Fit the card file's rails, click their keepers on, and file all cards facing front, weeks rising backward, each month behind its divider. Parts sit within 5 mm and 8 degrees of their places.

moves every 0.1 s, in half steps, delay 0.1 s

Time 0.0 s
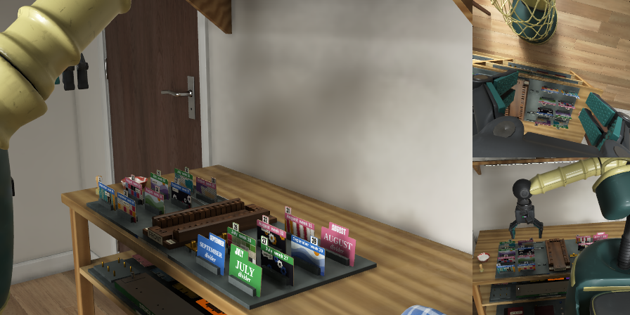C513 R405544621500600500450500587112e477463526

hold
B500500504
B500500516
B500500532
R497500502 B500500546
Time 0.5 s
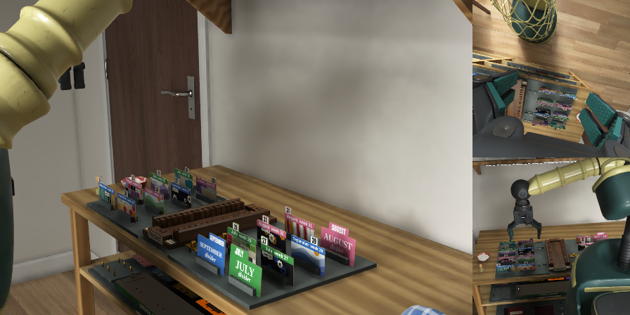C513 R399544622500600500446500584112e476463532

B500500556
R497500502 B500500564
B500500569
B500500569
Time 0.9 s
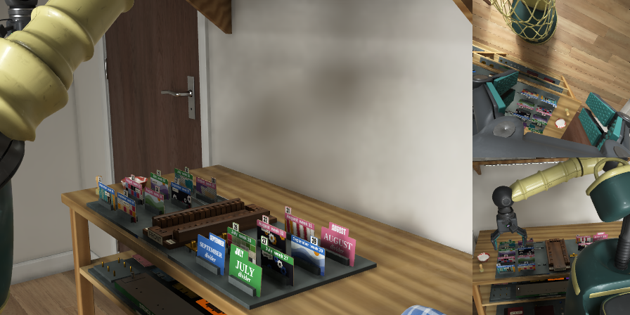C513 R374544628500600500431500572112e467463554

B500500565
B500500558
B500500547
R502500499 B500500533
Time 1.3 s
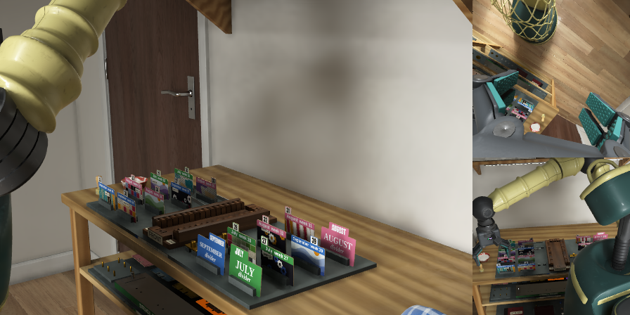C513 R353544629500600500420501560112e457463569

B500500518
R503500498
hold
R502498499
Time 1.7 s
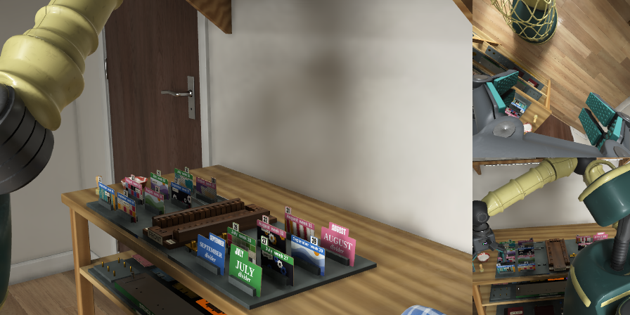C513 R347544628500600500417500556112e452463576

hold
hold
R500500500
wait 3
R521510508514494496500
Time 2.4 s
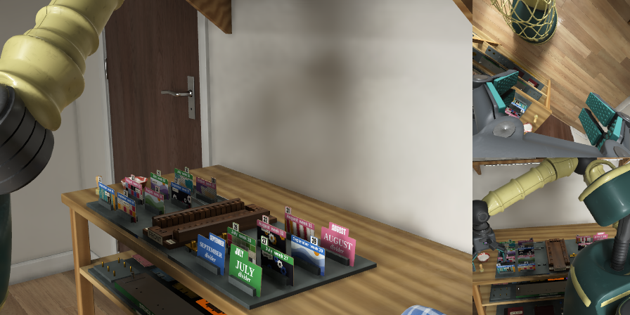C513 R347544628500600500417500556112e453463575

R545520514527488494500
R557522516533486493500
R558520517533486493500
R555520519532486491500
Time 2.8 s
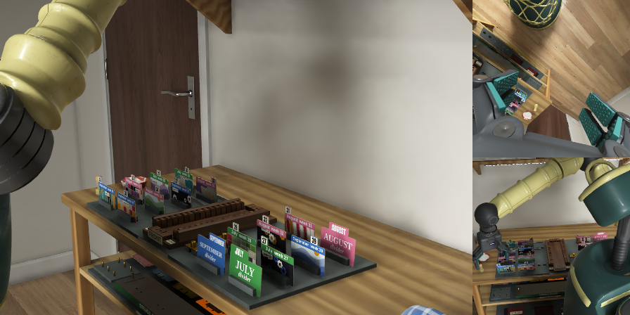C513 R355547631503599517413495550112e458460570

R553522520532486491500
R561522521532486491500
R566522522533486493500
R568524525532484494500
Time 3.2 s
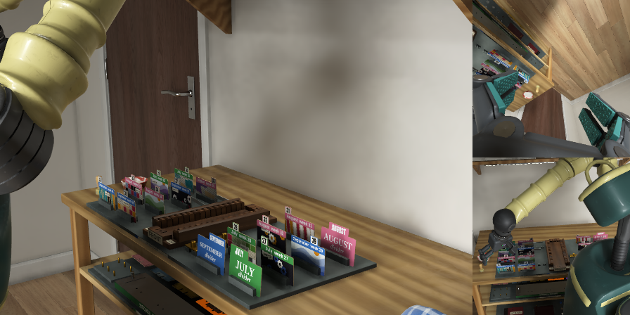C513 R368552636506591541408489538112e465456562

R572526527530482495500
R578528529529480498500
R586528531526480500500
R590528533523478502500
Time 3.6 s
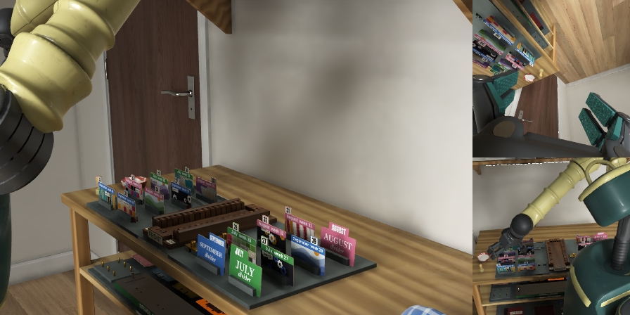C513 R384558642501579561403485521112e478457555

R589528536518476505500
R588528537513474509500
R588528537508474509500e595566451
R589528536501474509500e570546453
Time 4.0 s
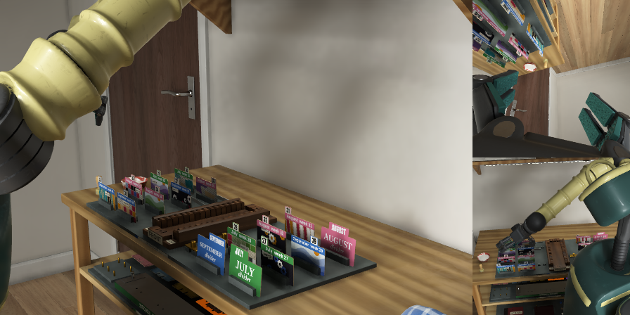C513 R403564650486570570402480501112e499470546

R585526536498476508500e535512459
R567520531497480507500e502480473
R549514525495484503500e481466489
R543508522494488502500e495488496
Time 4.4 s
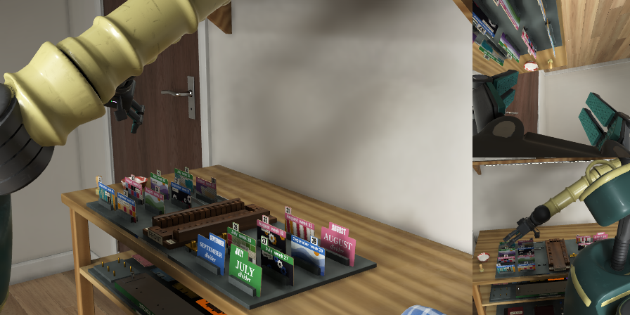C513 R421570657469569566405474483112e508474538

R545512521493488500500e535542495
R553516523492486498500
R557518526491484496500
R557516526490484495500
